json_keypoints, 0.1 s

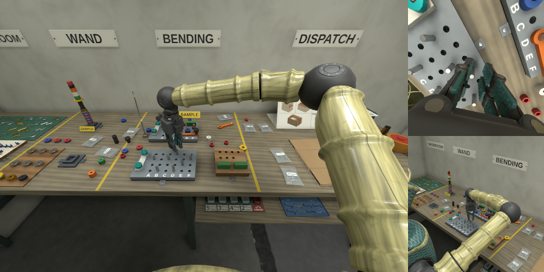R 669 211 855, 1 0 -100, 77 -64 0, 22. Base. Head 7 37. Camera 137 11 1322, 79 10 -60, 12 -99 0
{"arm": {"points": [668.6, 210.6, 975.1, 653.4, 224.3, 855.0, 685.6, 197.8, 855.2]}, "base": [0.0, 0.0, 0.000], "head": [0.121, 0.644]}

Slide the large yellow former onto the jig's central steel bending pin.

{"arm": {"points": [679.6, 170.7, 1000.9, 656.5, 198.2, 880.8, 704.6, 143.9, 881.0]}}
